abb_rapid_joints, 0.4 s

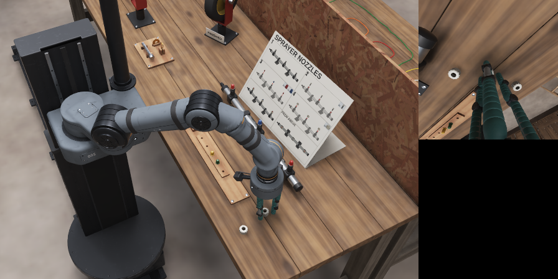R joints -19 -34 59 79 -11 45 -47, 486 421 20, 3 5 -100, 100 -5 3, 40. Torso joints 789. Base. Camera 1163 -137 1426, -56 29 -77, 46 89 0
MoveAbsJ [-18.8,-34.2,59.1,78.7,-11.2,45.4,-46.8], vmax, fine, tool0;
g_MoveTo 39.7;
Set_torso [789.2];
Set_base [0.0,0.0,0.0];

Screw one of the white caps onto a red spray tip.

g_MoveTo 18.7;
